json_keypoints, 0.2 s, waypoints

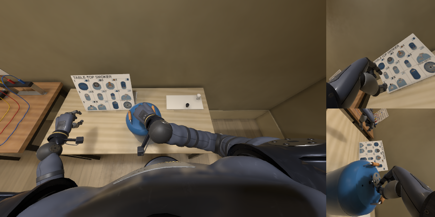R 370 30 334, 45 -17 -88, 66 72 19, 0, tips 15 42 124, 16 54 125, 7 45 63, -10 42 56, -22 42 51. L 458 407 261, 58 0 -82, -82 0 -58, 17, tips 16 -25 124, 15 -69 125, 7 -44 74, -10 -40 65, -21 -40 59. Base. Head -10 60. Camera 116 -11 823, 49 -9 -87, -17 -98 0
{"right": {"points": [316.5, 51.2, 439.2, 363.3, 23.2, 331.8, 376.6, 37.6, 335.7], "thumb": [14.7, 42.2, 123.7], "index": [16.5, 54.1, 125.0], "middle": [6.5, 45.4, 62.9], "ring": [-10.4, 41.9, 56.1], "little": [-22.0, 41.7, 50.7]}, "left": {"points": [388.9, 407.6, 358.7, 443.0, 407.4, 250.1, 472.9, 407.5, 271.1], "thumb": [15.6, -24.7, 124.5], "index": [15.3, -69.1, 125.3], "middle": [6.6, -43.5, 74.3], "ring": [-9.9, -39.7, 65.5], "little": [-21.0, -39.5, 59.4]}, "base": [0.0, 0.0, 0.000], "head": [-0.174, 1.048]}

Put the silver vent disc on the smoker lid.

{"right": {"points": [318.2, 50.0, 432.2, 363.2, 23.1, 323.8, 376.7, 37.7, 327.7], "thumb": [17.9, 61.3, 115.5], "index": [20.2, 35.1, 116.3], "middle": [6.5, 45.4, 62.8], "ring": [-9.8, 41.2, 57.4], "little": [-21.3, 40.9, 51.2]}, "left": {"points": [388.3, 407.0, 358.9, 442.5, 406.8, 250.2, 472.3, 406.9, 271.2], "thumb": [15.5, -24.0, 124.0], "index": [15.0, -69.1, 124.9], "middle": [6.5, -43.7, 74.0], "ring": [-10.0, -39.6, 65.5], "little": [-20.7, -39.5, 59.4]}, "base": [0.4, 0.0, 0.000], "head": [-0.172, 1.045]}
